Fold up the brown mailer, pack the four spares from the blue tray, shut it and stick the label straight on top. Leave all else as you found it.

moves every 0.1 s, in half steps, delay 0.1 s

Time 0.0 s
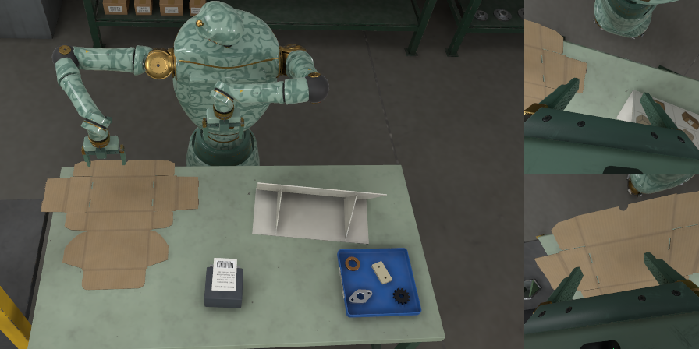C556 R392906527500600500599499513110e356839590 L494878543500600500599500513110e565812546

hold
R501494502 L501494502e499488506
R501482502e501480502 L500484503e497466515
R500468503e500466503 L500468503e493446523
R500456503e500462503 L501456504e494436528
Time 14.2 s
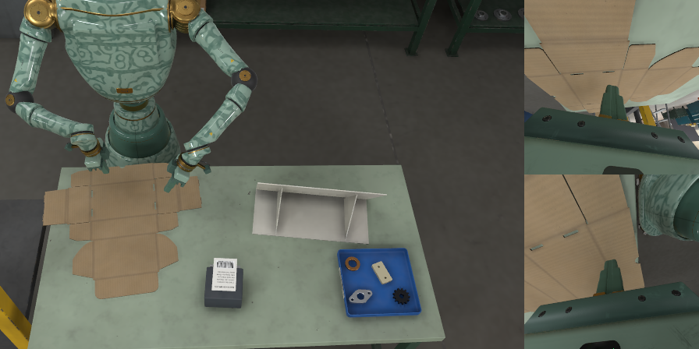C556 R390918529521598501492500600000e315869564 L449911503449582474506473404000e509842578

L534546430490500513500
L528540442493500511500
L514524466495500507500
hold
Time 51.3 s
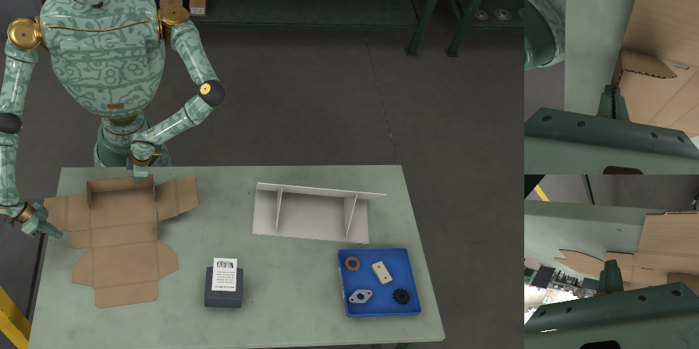C556 R363922462566574486482534592000e310871539 L418920520480598496519500402003e484826547

R502540503 L504482502499500511500
R504528502 L506476501498500514500e530488515
R504508502 L506478501497500512500
R515498503 L503486500
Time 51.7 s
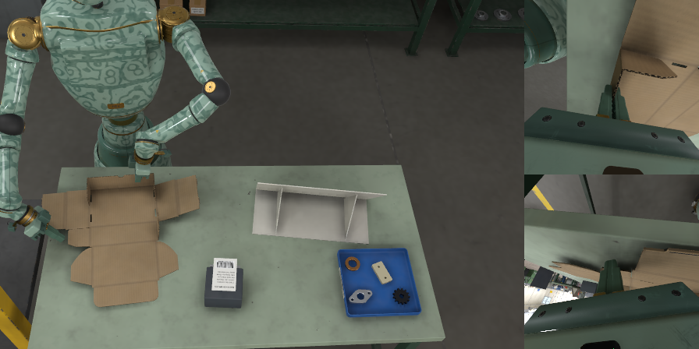C556 R364928462566574486482534592000e313871539 L419917520474596494519500402003e488825549

R528498503
R537498504498502504500 L498498501501500502500
R535494506497504510500
R529470508499504511500
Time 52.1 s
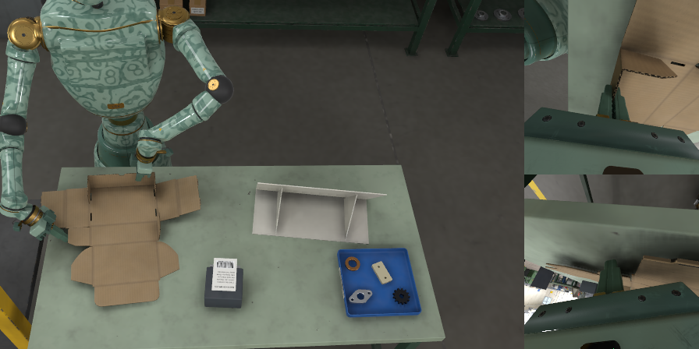C556 R369928463565575485482534592000e315872539 L420915520472596494520499402003e490824550

R525446509497504512500
R530444509497504512500e498500501 L496502501500504503500
R541454511499504511500 L496508501502504499500
R554474511 L496514501502502496500
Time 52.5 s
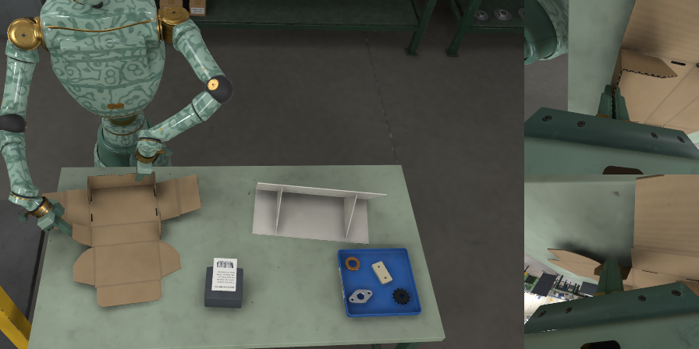C556 R375919464557580481482535592000e313873540 L419915520472596494520500402003e490824550

R561490510 L494516502502502493500
R564510513 L494514502503502490500
R562526515 L496512501502502493500
R555540512 L497510502502502496500
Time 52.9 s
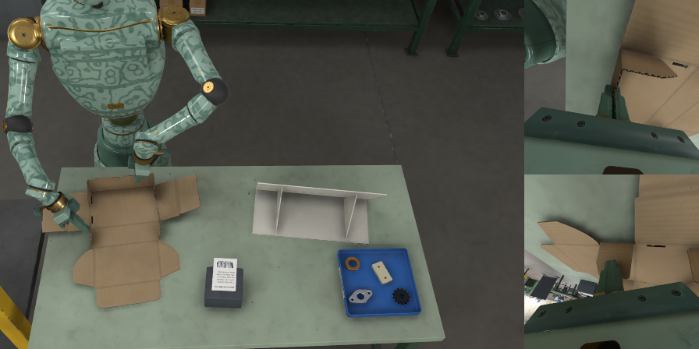C556 R388916466555581480482534592000e320873539 L419918520478597495520499402003e485825547

R545544508 L497506502
R528538506 L498502501
R517530505
R508520504
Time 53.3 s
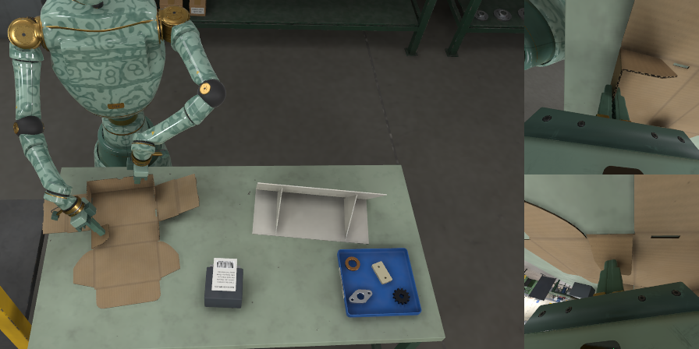C556 R398925468555581481482534592000e328874540 L418920520479598495520499402003e484825546

R504514502
hold
R501500502
R504474505
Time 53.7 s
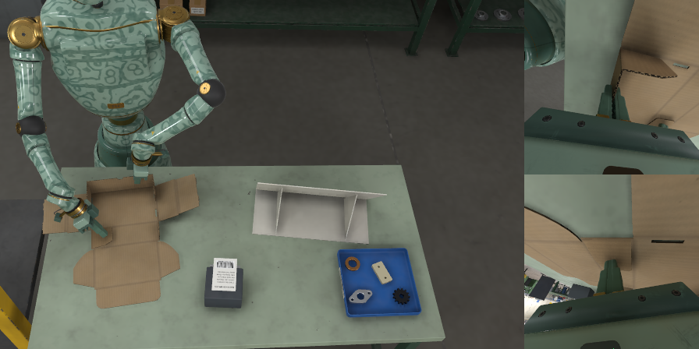C556 R399928469555581480482535592000e329874540 L418920520480598495520499402003e484825546

R505444509501500502510
R499424508501502504500
R492424509501504512531
R476444501501508524500
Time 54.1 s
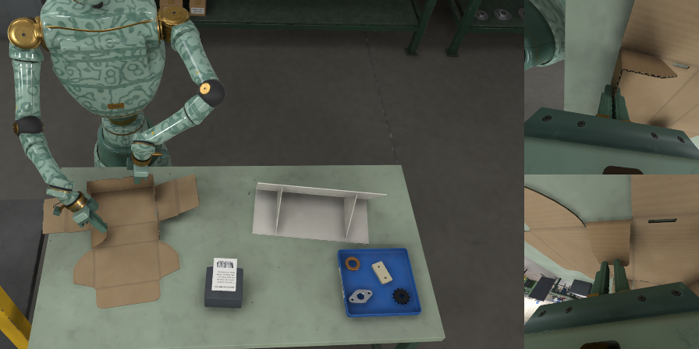C556 R399918470554582480482534592010e327874539 L418920520479598495520500402003e484825546

R463470496500510536534
R455486492501512543500
R453494491502512542533
R451496490502512542500
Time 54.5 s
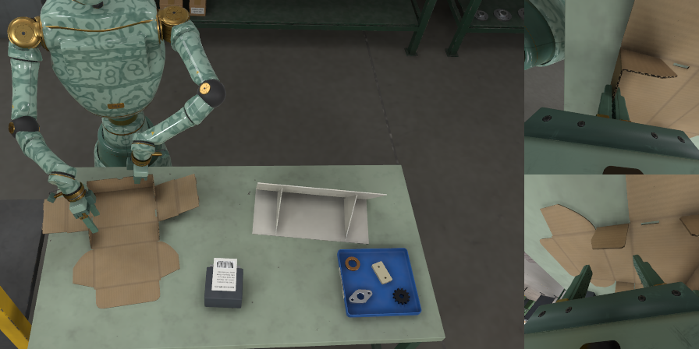C556 R392910470531592477481530594074e326869535 L418920520479598495520499402003e484825546

R455496492500512538500
R473496495499508524500
R490498497500502510500
R497498500
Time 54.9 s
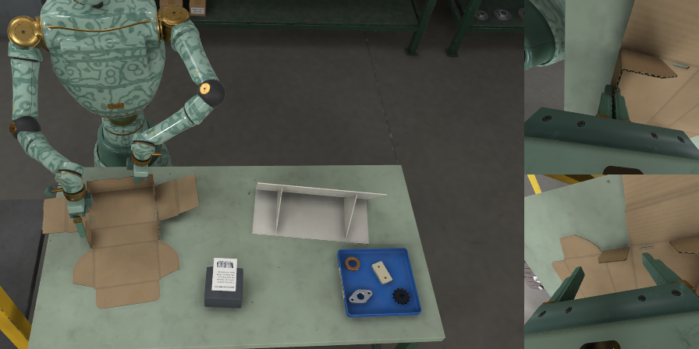C556 R384909468506597476482525595104e329866532 L418920520479598495520500402003e484825546

hold
R500504500 L498502501
R500528500 L498508501
R499554498 L498516501
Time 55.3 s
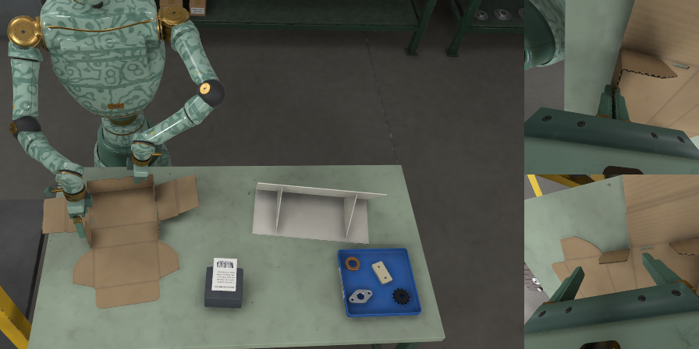C556 R384909468505597476481524595104e330866531 L418920520479598495520500402003e484825546

R498564494
R499562496500498500500
R498540501
R497512510
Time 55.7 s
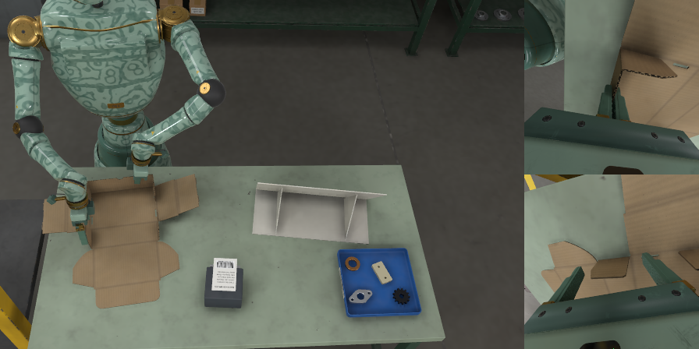C556 R384922467505597476480524595104e331867533 L418920520479598495520499402003e484826546

R497486515503500500500
R496474521508500501494
R494464525515500503500
R492460532521500504485
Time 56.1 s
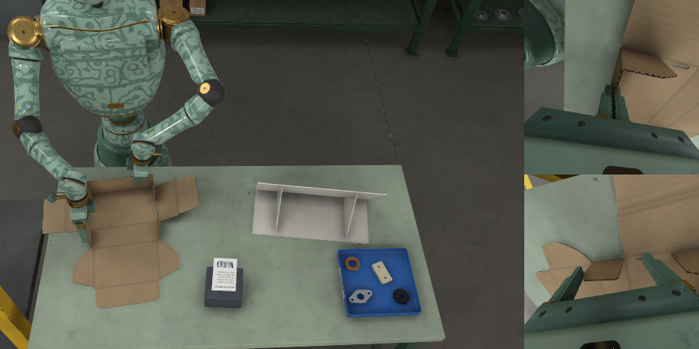C556 R383920470505598478480522596103e330868534 L418920520479598495520499402003e484826546

R494462538524500504500e512496496 L500516500
R495468545525500506494
R494480551522498506500
R494494553515498503500
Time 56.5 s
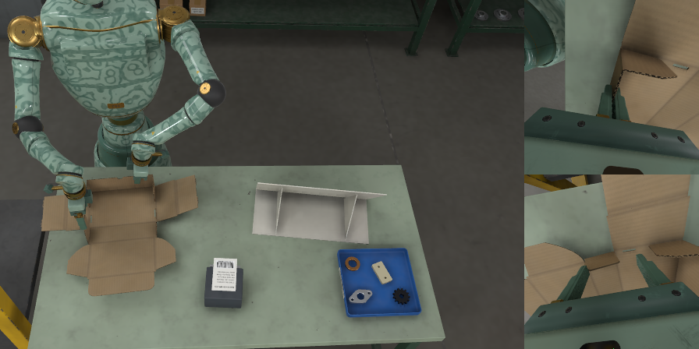C556 R382911477502600493480508598085e331867533 L418920520479598496518500402003e484826546

R490506559512500503500
R490516559512500503500
R495520539
R498520517510500503503 L500516500502498499500
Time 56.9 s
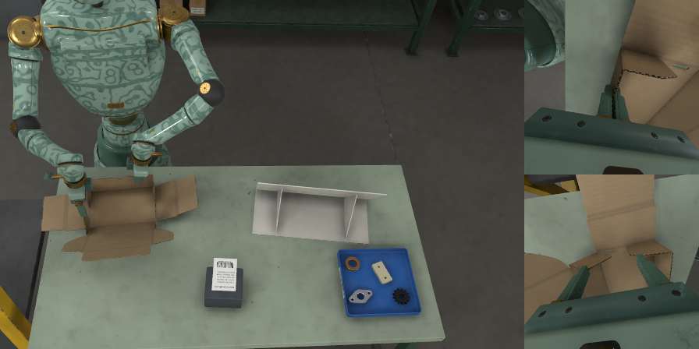C556 R380908488501600498480502598084e327870536 L418920520479598496518499402003e484826546

hold
hold
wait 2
R498516501508502501500
R498514501508506501497
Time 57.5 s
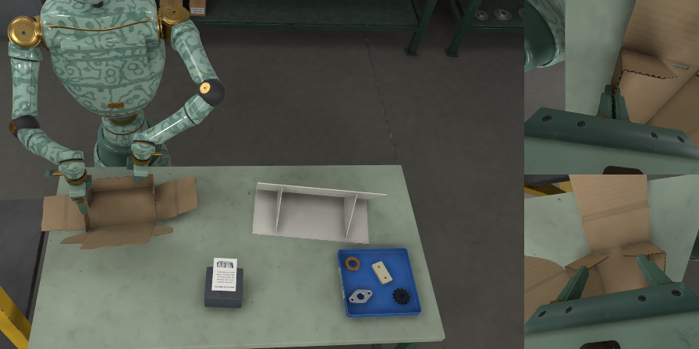C556 R380908490500600498480502598087e326871536 L418920520479598495518499402003e484826546

R498514504
R497516510
R497518512508500501494
R495518514510500503486
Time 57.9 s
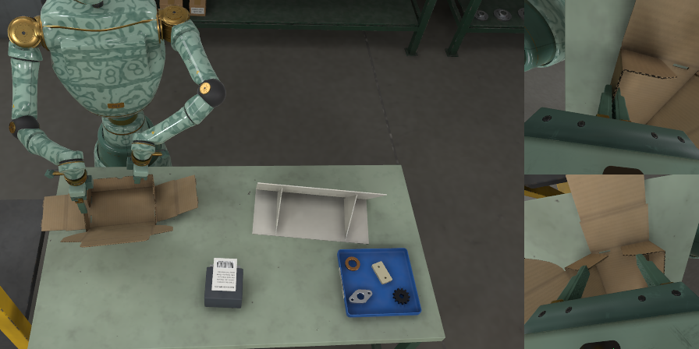C556 R380908491500600499482501598084e326871536 L418920520479598495518499402003e484826546

R495518514510500503500
R497518512510500503493e506506508
R497520512511500501500
R497520512511500501494
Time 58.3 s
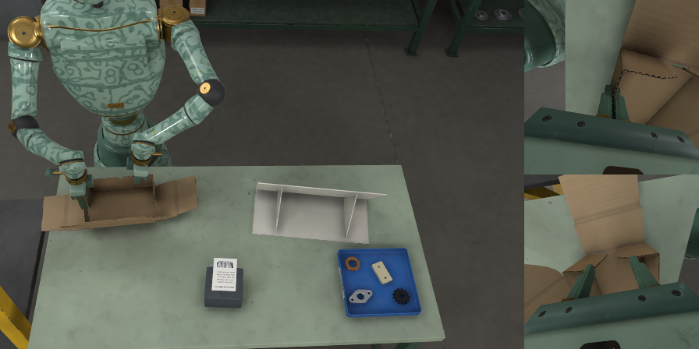C556 R379910493500600502482498598063e325872537 L418920520479598495518499402003e484826546

R496522511511500501500
R497522510510500503493
R497524510510500503500
R498522507508500501496
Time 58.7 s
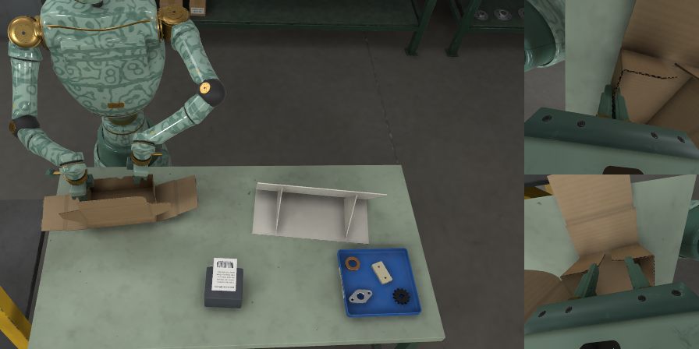C556 R379911496499600507482493598048e325872538 L418920520479598495518499402003e484826546

R497522505508500501500
R498522504
R498522501
R497520500504500502495
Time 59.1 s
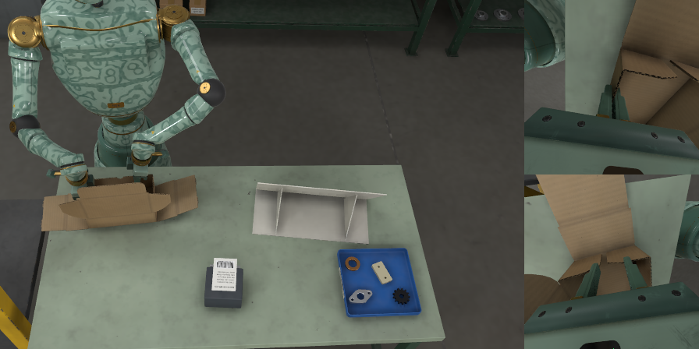C556 R379913498499599511482489598043e325872538 L418920520479598495519499402003e484826546

R497522500
hold
R497520500
hold
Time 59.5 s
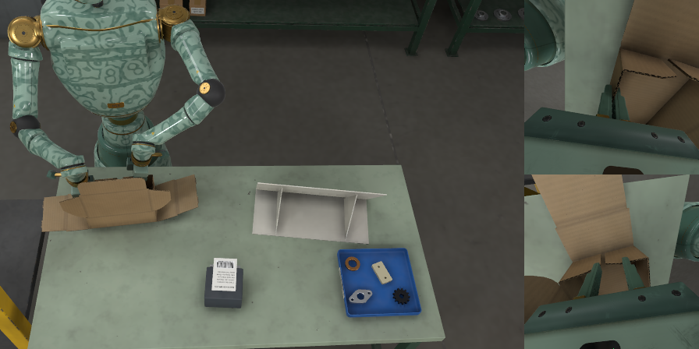C556 R379914498498599512482487598038e326872538 L418920520479598496519500402003e483826546

hold
L501510502
L501504502499500498527
hold
L500502500
hold
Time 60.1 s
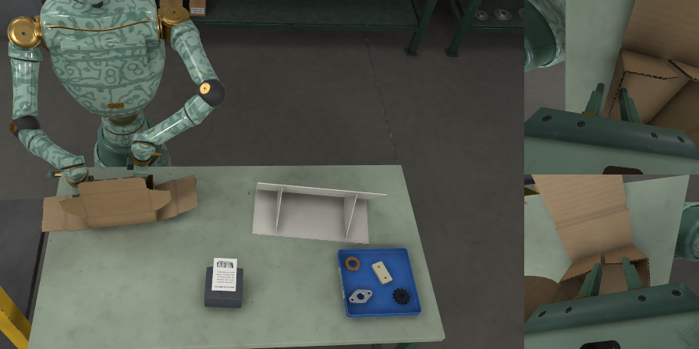C556 R379914498498599513482487598037e326872538 L418920520479598496519500402030e484826546

L500494497
L506464498502498499500
L516432498501494502495
L539426498503480508500
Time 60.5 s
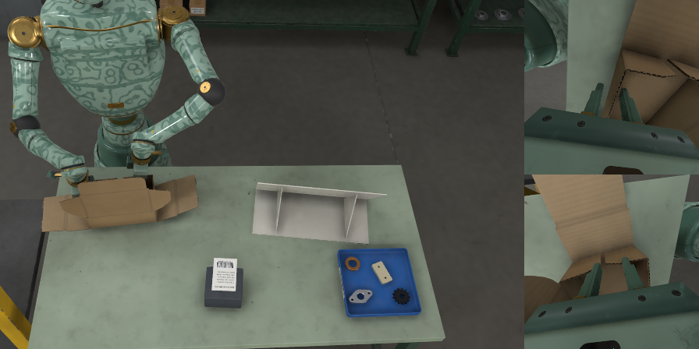C556 R379914498498599512482487598037e326872538 L419917520480598496520500402030e484823547

L560438496505464516493
L571452493507454522500
L575464492509450524494
L578466490509448524500
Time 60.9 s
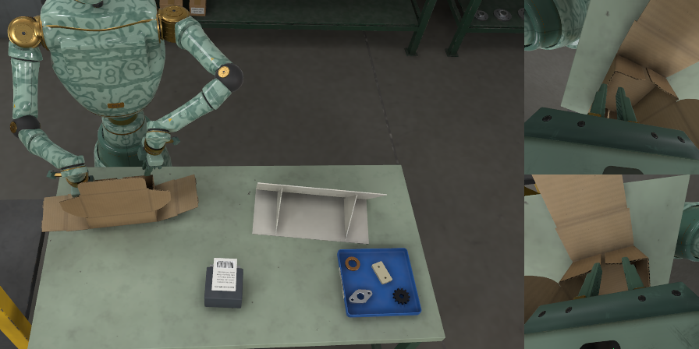C556 R379914498498599512482488598037e326872538 L430903520471595492542505409018e499816556

L578468490507448522496
L577472491507448522500
L575480489507448522494e546500575
L574490485509446524500e535500564
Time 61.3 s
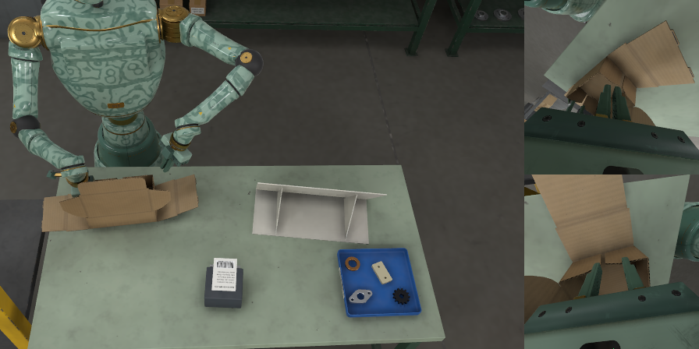C556 R379914498498599512482487598037e326872538 L447895519459590483571520432006e514815574

L572502482509448524500e527510557
L568518480507448522500
L566534477506446523500
L563548473506448523500
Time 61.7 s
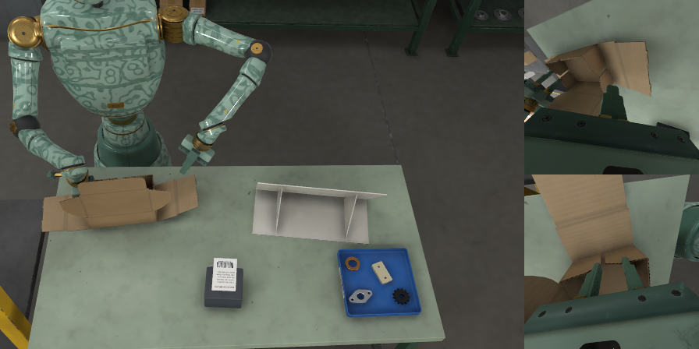C556 R379914498498599512482488598037e326872538 L463895516453583470587537467000e521817587

L562558472506450521500
L559570472506450521500
L553578474505454519500
L533584484503470513500
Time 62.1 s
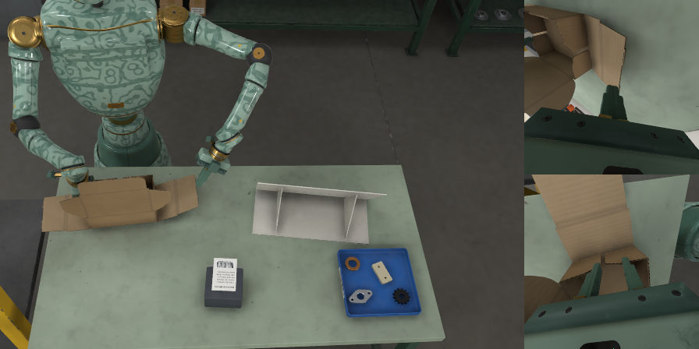C556 R379914498498599512482487598037e326872538 L476908510454577456585553503000e521825590

L514582492501486504500
L502554496
L498520497500500500500
hold
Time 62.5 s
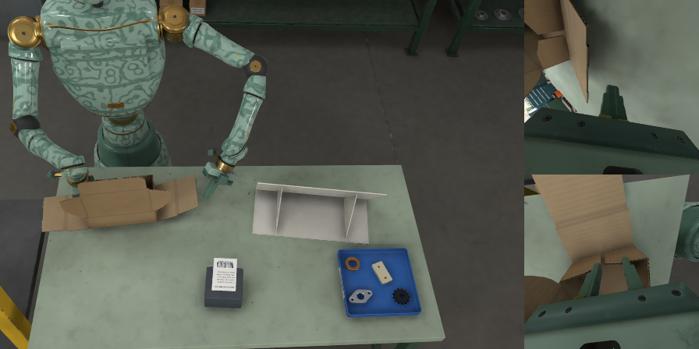C556 R379914498498599513482487598037e326872538 L481923508456575450581557516000e518836589

hold
hold
L499502498
L499502498
Le501508507
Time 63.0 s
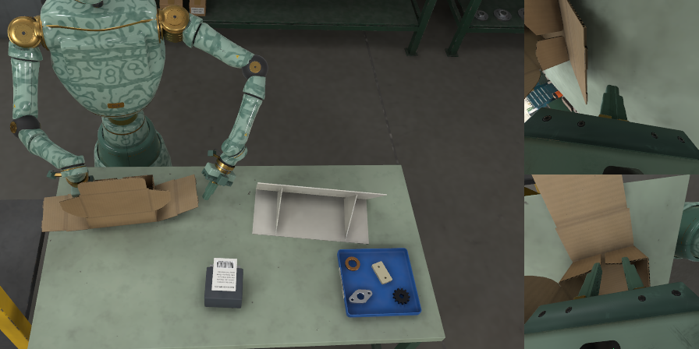C556 R379914498498599512482487598037e326872538 L481923508456575450580557515000e518836589

Le500518513
Le499522518
Le498524520
Le496526518
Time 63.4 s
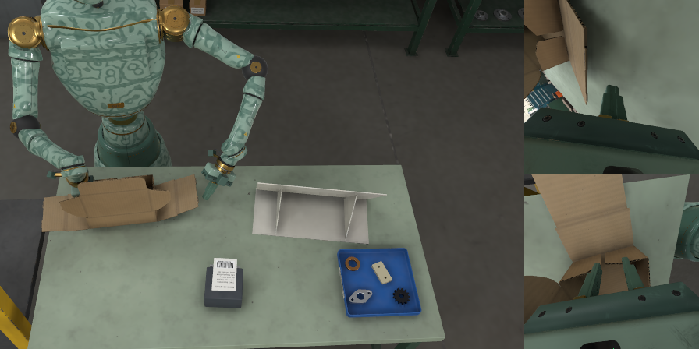C556 R379914498498599512482487598037e326872538 L481923508456575450581557515000e518839591

hold
hold
hold
hold
R497520502501500502500 L472518499
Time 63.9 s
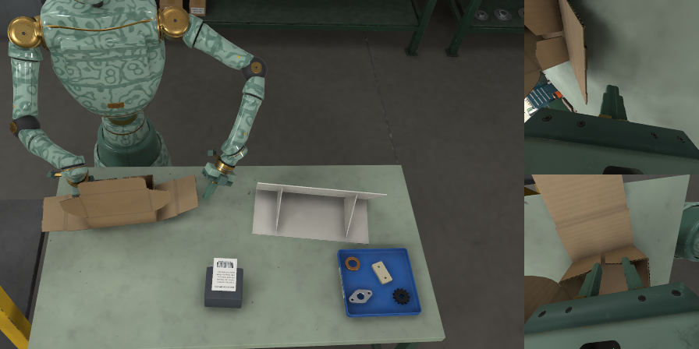C556 R379914498498599512482487598037e326872538 L481923508456575450581557515000e518843594

R497518502504500502500 L444524500
R498518504506500501500 L436474497
R498518504506500501500 L440412491500500500530e514456492
Re497500500 L439396490
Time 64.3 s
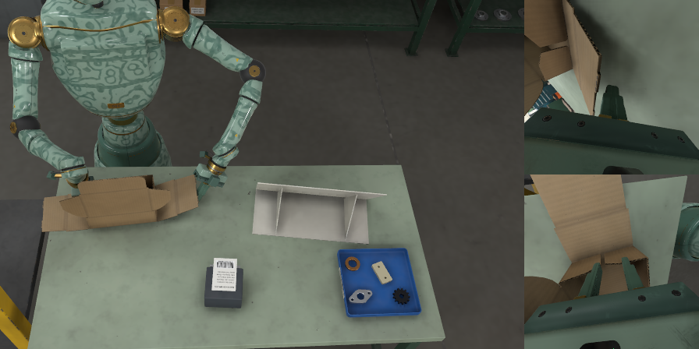C556 R379914498498599515482485597036e326872537 L472923508456575450581557515000e517842591

L435412488500500500540
R497518502 L428438483500500497540
L425466482502500496540
L426490484502500496532
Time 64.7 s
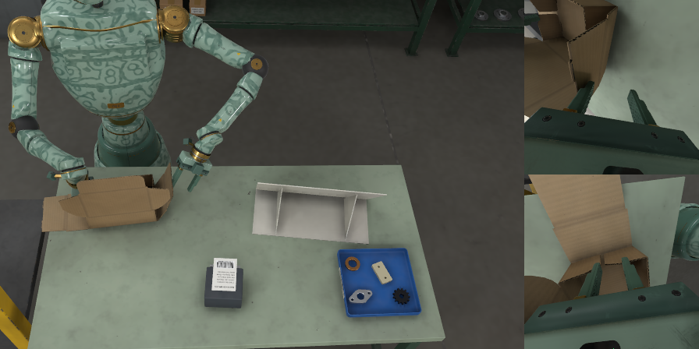C556 R379914498498599516482484597037e326871536 L458905506457575450581556515070e518836588

L430508486502500493518
L435520488503500488500
L440528488502500483497
L447536491504500479500
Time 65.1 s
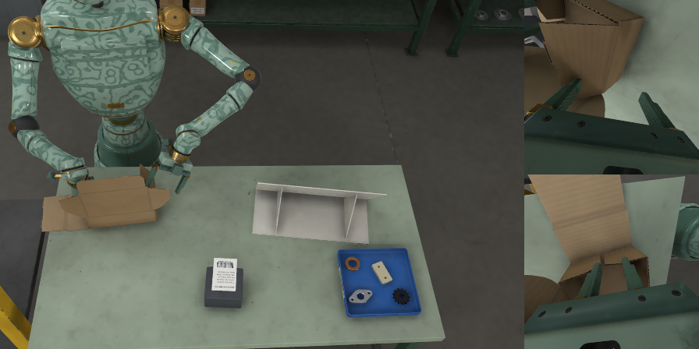C556 R379914498498599516482484597037e326871536 L443905502462579451585551516104e512841578

L454540493506502475485
L464542493508502471500
L476542496508500468480
L486538498507500469500
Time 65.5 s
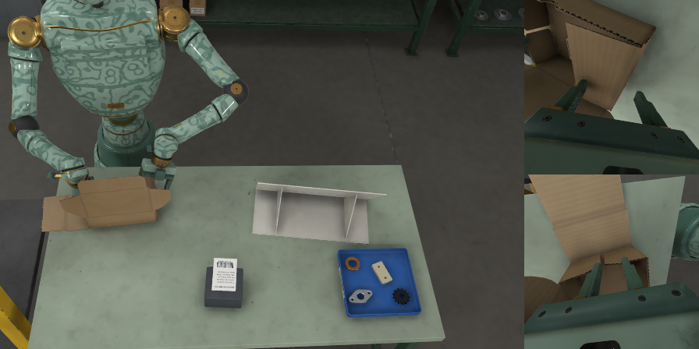C556 R379914498498599516482484597037e326871536 L433913501477586454592534518085e501846567

L497536500505500471483e457506465
L506534501505500471500
R497518502 L507536502507502474490
L511534501507502479490
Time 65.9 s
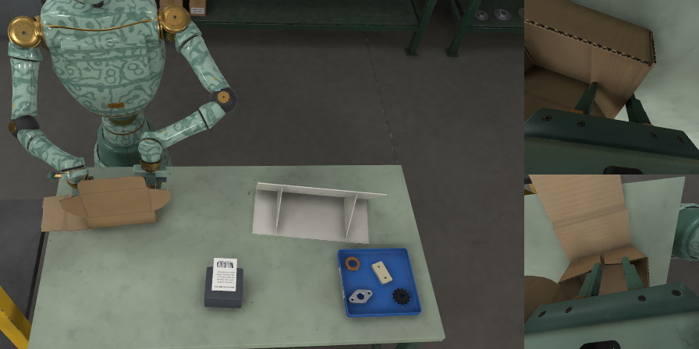C556 R379914498498599516482484597037e326871536 L432919500497590457597513519048e492848559

L511528501505500486490
L514522499501500492500
L513518497498500497496
L513512497497500500497
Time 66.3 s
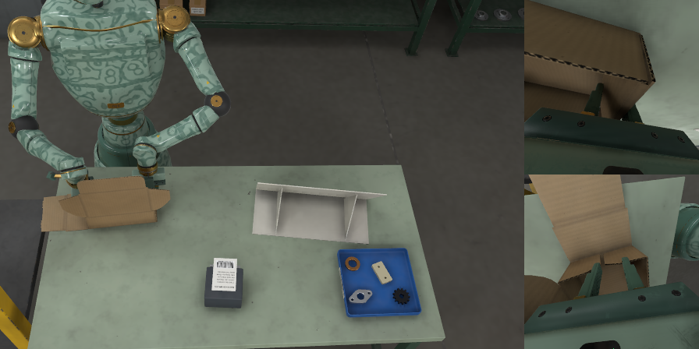C556 R379914498498599516482484597037e325871536 L434925501507591459598500518030e488849557

L513512497499500498490
L510510497502498496490
L512510499502498496473
hold
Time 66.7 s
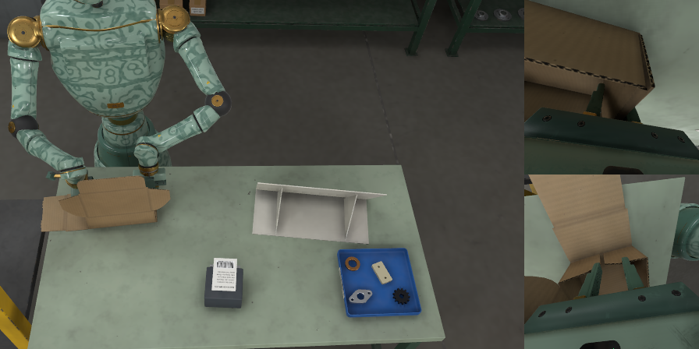C556 R378914498498599516482484597037e325871536 L435925501506590458598502518026e489850558

hold
L508510497
L508510497502500493490
L508518497502500493490
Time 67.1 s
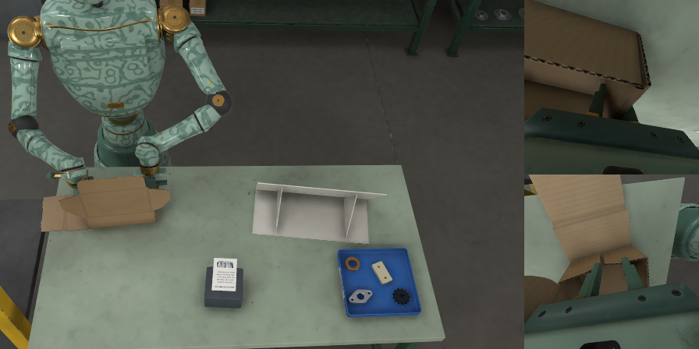C556 R378914498498599516482484597037e326871536 L435925501506590458598503518021e489850559

L506524498502500493490
L506532498
L506538498502500496500
hold
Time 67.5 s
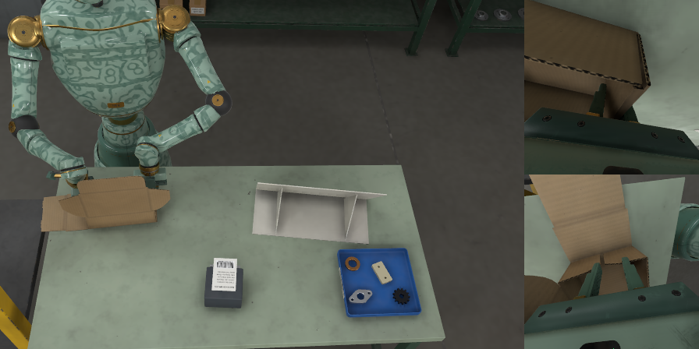C556 R378914498498599516482484597037e326870536 L435925501507590458598502519020e489850558

hold
L505538496505500496491
hold
R499502496 L500502497500500500500
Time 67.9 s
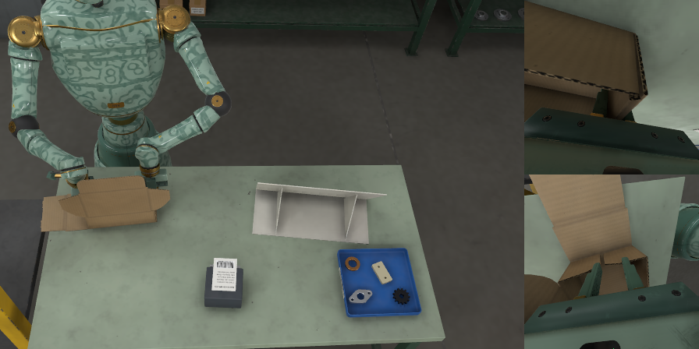C556 R379914498498599516482484597037e326871536 L436927501508590458598500519013e488851558

L500500497
L499500496498500501497
R500504503
hold
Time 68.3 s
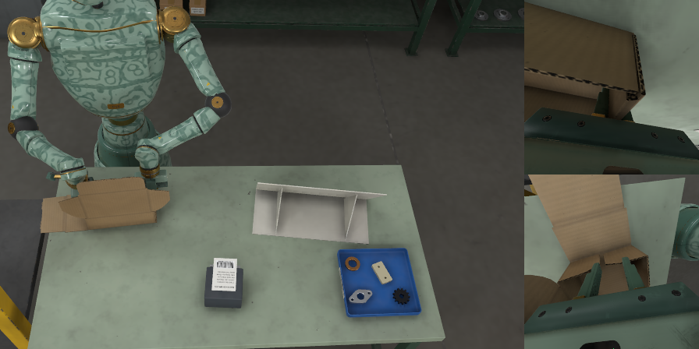C556 R378914497497599516482484597038e325870536 L436927500508590458598500519010e489851558

hold
L498508501500500500500
L498516501
L498524501
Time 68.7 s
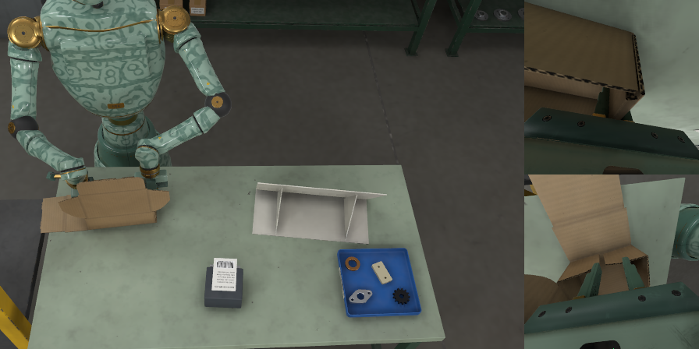C556 R379914498497599516482484597038e325870536 L436927500508590458598500519009e488851558

L498530501
L498532501
L498534501500500500505
L498534501498500501500
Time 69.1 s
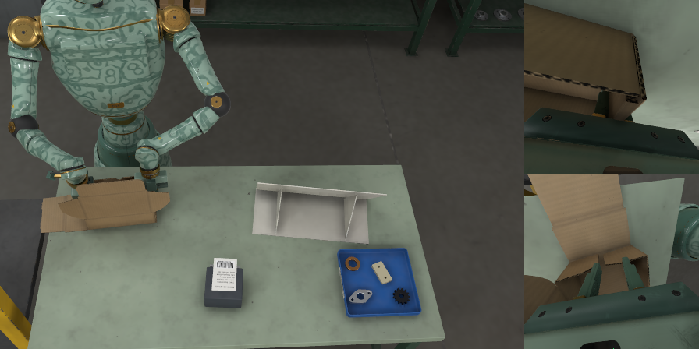C556 R379913498497599516482484597038e326870536 L436928500508591459598499519010e488851558

hold
hold
hold
hold
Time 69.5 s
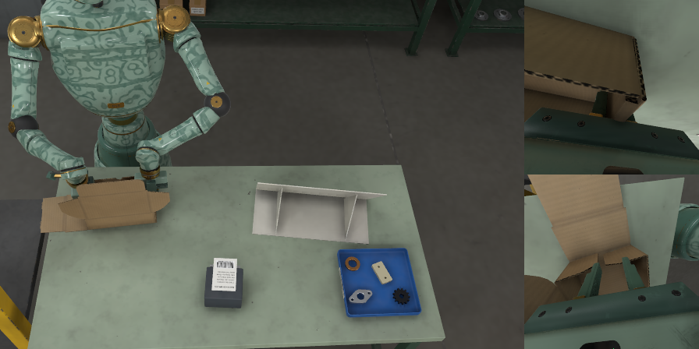C556 R379913498497599516482484597038e326870536 L436928501506592461598501518015e488851558

hold
L504520499
L504512499
L503510498
hold
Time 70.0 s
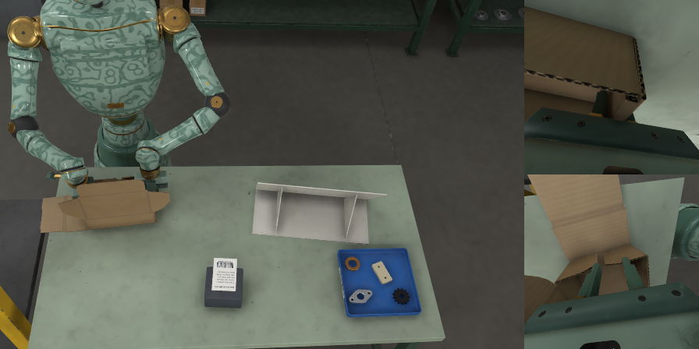C556 R379914498498599516482484597038e325870536 L436928501507592461598501518015e488851558

hold
L503500500496500498500
R500502500 L503490500
R500488500e490490490 L502490499
